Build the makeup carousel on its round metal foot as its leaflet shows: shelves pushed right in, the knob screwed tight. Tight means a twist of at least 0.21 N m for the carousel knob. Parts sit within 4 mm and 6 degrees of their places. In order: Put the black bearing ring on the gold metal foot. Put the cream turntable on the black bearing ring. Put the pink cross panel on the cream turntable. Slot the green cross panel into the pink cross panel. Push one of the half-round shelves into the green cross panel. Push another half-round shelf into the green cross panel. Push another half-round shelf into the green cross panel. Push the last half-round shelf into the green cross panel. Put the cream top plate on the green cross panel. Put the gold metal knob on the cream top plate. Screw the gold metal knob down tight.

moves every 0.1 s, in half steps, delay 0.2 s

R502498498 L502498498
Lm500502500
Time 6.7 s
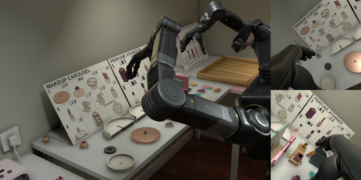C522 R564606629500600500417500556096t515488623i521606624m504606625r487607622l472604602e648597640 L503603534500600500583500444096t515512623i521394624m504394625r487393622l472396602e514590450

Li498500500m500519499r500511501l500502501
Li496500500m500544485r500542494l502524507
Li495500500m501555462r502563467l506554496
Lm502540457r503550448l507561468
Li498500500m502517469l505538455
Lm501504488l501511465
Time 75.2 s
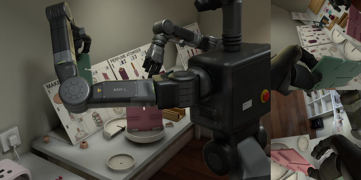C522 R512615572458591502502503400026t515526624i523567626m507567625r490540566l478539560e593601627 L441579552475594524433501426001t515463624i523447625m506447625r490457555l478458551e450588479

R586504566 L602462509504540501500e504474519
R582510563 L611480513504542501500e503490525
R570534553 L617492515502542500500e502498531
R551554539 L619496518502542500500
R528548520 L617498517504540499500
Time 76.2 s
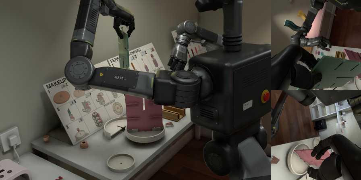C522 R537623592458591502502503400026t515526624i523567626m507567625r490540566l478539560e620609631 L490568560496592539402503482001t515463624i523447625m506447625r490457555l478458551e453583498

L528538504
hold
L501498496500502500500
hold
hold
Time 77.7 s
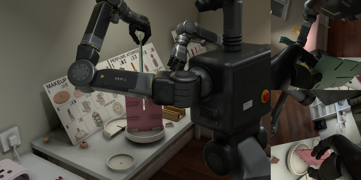C522 R536623592458591502502503400026t515526624i523567626m507567625r490540566l478539560e620609631 L501575562502592540400504497001t515463624i523447625m506447625r490457555l478458551e453588501

R502498498 L506512499e496508485
L504508499e497504490
L502504498
L502504498
L502504498
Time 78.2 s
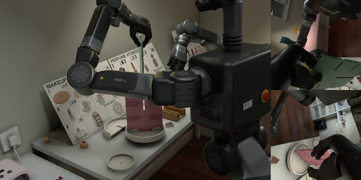C522 R536623592458591502502503400026t515526624i523567626m507567625r490540566l478539560e620609631 L501577562503591541400504497001t515463624i523447625m506447625r490457555l478458551e452589499

L502504498
L503506496
L503510496
L502520498
L502530498
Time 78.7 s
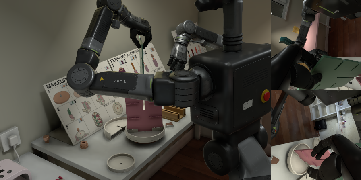C522 R537623592458591502502503400026t515526624i523567626m507567625r490540566l478539560e620609631 L501579562503591541400504497001t515463624i523447625m506447625r490457555l478458551e452591498

L502544498
L502554498
L502562498
L502562498
L500562498i499508497m499509495
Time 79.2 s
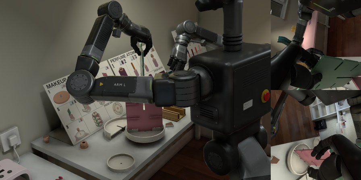C522 R537623592458591502502503400026t515526624i523567626m507567625r490540566l478539560e620609631 L501590562503591541400504497001t515463624i523447625m506447625r490457555l478458551e451598494

L500558498e498532469
L502540498
hold
hold
L502496498
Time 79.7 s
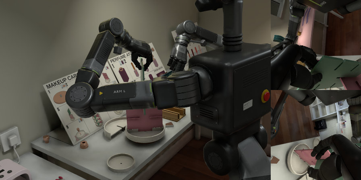C522 R536623592458591502502503400026t515526624i523567626m507567625r490540566l478539560e620609631 L501603562503591541400504497001t515463624i524447625m506447625r490457555l478458551e451605489

hold
hold
L500498498500500498500
L500500498
L502504498
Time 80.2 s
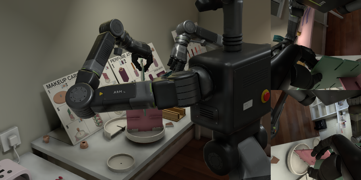C522 R536623592458591502502503400026t515526624i523567626m507567625r490540566l478539560e620609631 L501603562503591541400504497001t515463624i524447625m506447625r490457555l478458551e451605489

L502506498
L502506498
L502506498
L502508498
L502512498
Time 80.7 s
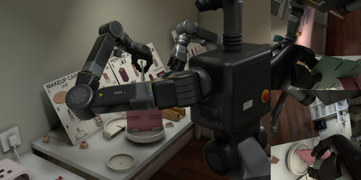C522 R536623592458591502502503400026t515526624i523567626m507567625r490540566l478539560e620609631 L501604562504591541400505497001t515463624i524447625m506447625r490457555l478458551e451606488

L502518498
L502530498
L502542498
L502552498
L502556498
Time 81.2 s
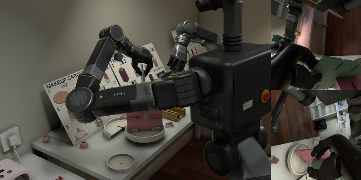C522 R537623592458591502502503400026t515526624i523567626m507567625r490540566l478539560e620609631 L501610562504591541400505497001t515463624i524447625m506447625r490457555l478458551e451610486

L502558498
L500558498
L502554498
L502548500
L502536500
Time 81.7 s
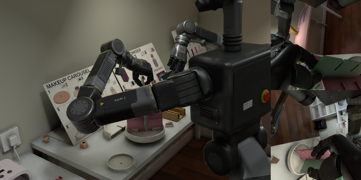C522 R536623592458591502502503400026t515526624i523567626m507567625r490540566l478539560e620609631 L501624562504591541400505497001t515463624i524447625m506447625r490457555l478458551e453617481

L502524498e502504486
L502512498
hold
hold
hold
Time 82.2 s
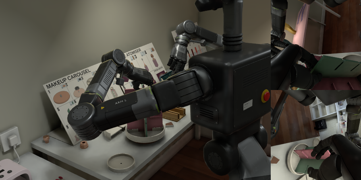C522 R536623592458591502502503400026t515526624i523567626m507567625r490540566l478539560e620609631 L501632562504591541400505497001t515463624i524447625m506447625r490457555l478458551e453618478

Lt500492498i499504499m500505498
Lt499500500i500501500m500501500
Lt500501500i500499500m500499500
Lt500501500i500498500m500498500
Lt500501499i500497499m500497499
Lt500502500i500497500m500497500
Lt500508500i500491500m500491500r500502504l500501503
hold
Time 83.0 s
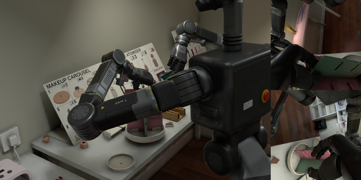C522 R536623592458591502502503400026t515526624i523567626m507567625r490540566l478539560e620609631 L501632562504591541400505497006t515465624i524444625m506444625r490457555l478458551e453618478

Lt500504500i500494500r500502507l501502506
Lr500500504l501501503
L501492496t500499500r500500504l500500503
L501480490l500500502
L501460480r500500502
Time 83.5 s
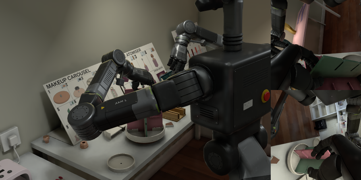C522 R536623592458591502502503400026t515526624i523567626m507567625r490540566l478539560e620609631 L502632562504591541400505497021t515472624i524436625m506436625r490459562l478460556e453618478

L502442472r500500502
L499446474l501500501
L500466484r500501501
Lr500501501
L502498500l500501501
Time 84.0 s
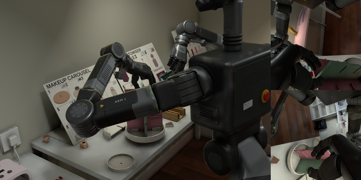C522 R537623592458591502502503400026t515526624i523567626m507567625r490540566l478539560e620609631 L501622557504591541400505497021t515471624i524435625m506436625r490459565l479460559e452614477

hold
hold
hold
Lt500501501i500498501m500499500
Lt500510502i500488502m500493501r500501505l501500501
Lt500524502i499473502m500480503r500499524l502503512
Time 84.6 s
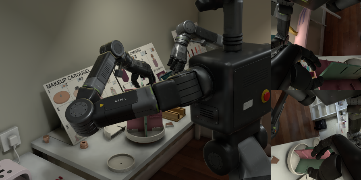C522 R536623592458591502502503400026t515526624i523567626m507567625r490540566l478539560e620609631 L501621557504591541400505497021t515472624i524435626m506435625r490460566l478461560e452614477

Lt500533500i498469500m499470502r497473550l499490537
Lt500531497i497473496m498469499r496440548l493459546
Li498485496m498478497r497442528l490438529
Lr501460504l492448505
Lr501483498l499475495
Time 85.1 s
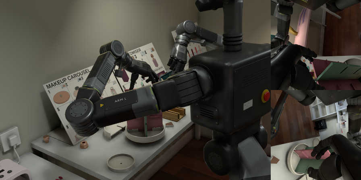C522 R536623592458591502502503400026t515526624i523567626m507567625r490540566l478539560e620609631 L501622557504591541400505497096t515510624i521397625m504398626r486410623l473425610e452614477

Li500499500l502492496
Lm500499500l502496498
Ll501497498
hold
L490480503498498500500t500490501i500505501m500506500r500506500l500506503
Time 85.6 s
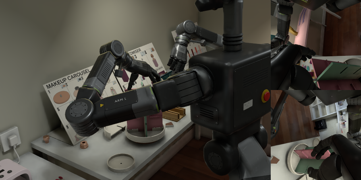C522 R536623592458591502502503400026t515526624i523567626m507567625r490540566l478539560e620609631 L501621557504591541400505497096t515512623i521394624m504394625r487393622l472398604e452614477

L468450510492496497500t500484501i500511501m500511500r500511500l500511505
L437438522486496496500t500485501i500513501m500512500r500512500l500511505
L407456530481496493500t500487500i500512500m500512500r500512500l500511502
L388480538479496493500t500487500i500512500m500512500r500512500l500512501
L380494539479494493500t500486500i500511500m500512500r500512500l500511500
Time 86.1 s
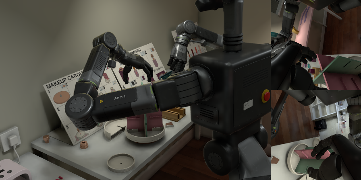C522 R537623592458591502502503400026t515526624i523567626m507567625r490540566l478539560e620609631 L490613561505594534400508494072t515495624i521409626m504407625r487407622l473412609e451610483

L380500539480494495500t500488500i500512500m500512500r500512500l500510500e501474553
L380508539480494495500t500490500i500512500m500512500r500512500l500510500e504468561
L388526536481494493500t500491500i500512500m500512500r500512500l500509500e505462555
L403554532481494493500t500492500i500511500m500512500r500511500l500504500e507472553
L424584524482494496500t501497499i500503499m500501499r500506500
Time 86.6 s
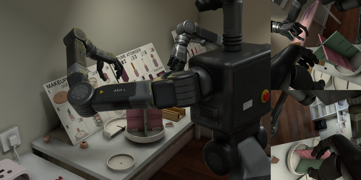C522 R536623592458591502502503400026t515526624i523567626m507567625r490540566l478539560e620608631 L462614569511598519402513488035t515477624i521428626m504427625r487427622l473430610e452604497

L454608516486496498500t500501500i500502500m500502500r500501500l500501500
L481620508488498498500t500501500i500501500m500501500r500502500
L496626501490498499500t501493499i500505500m500504500
L500626500492498499500t500499500i500502500m500502500
L502624500494498499500t500498500i500502500e513546506
